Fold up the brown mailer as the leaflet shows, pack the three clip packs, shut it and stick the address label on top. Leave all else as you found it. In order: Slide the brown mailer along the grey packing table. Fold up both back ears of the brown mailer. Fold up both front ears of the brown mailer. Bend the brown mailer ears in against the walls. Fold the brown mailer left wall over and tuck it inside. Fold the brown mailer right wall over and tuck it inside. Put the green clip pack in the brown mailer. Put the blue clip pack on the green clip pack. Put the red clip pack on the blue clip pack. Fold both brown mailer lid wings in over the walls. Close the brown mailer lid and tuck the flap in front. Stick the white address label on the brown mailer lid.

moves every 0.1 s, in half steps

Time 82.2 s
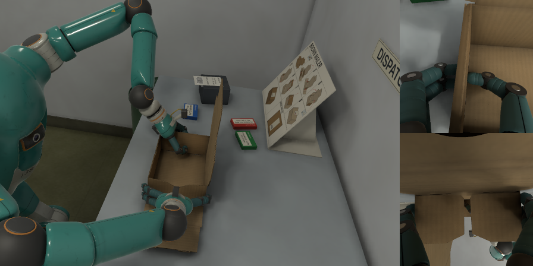C535 R506676423505551586400501505126t500414638i512588638m488590636e447619333 L512678478566575500499501400005t500509627i512486630m488486629e461591537

Rt500503502i500495503m500493504 Lt500499499i500507497m500506498
Rt500504502i500494503m500492504 Lt500500499
Rt500503501i500496502m500494504 Lm500506498
Rt500501500i500498501m500495503
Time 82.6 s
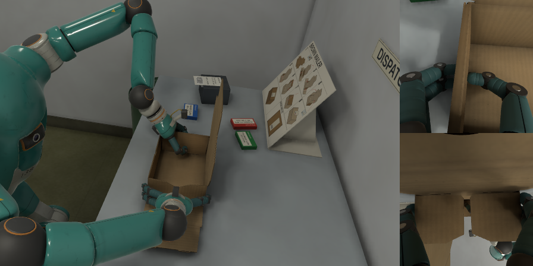C535 R506676423505551586400501505126t500414638i512587638m488590636e447619333 L512678478566575499499500400007t500509626i512486630m488485630e461591537

Rt500500501m500496503
Rt500501501i500497502m500494503
Rt500503502i500496502
Rt500502501i500497502m500495503
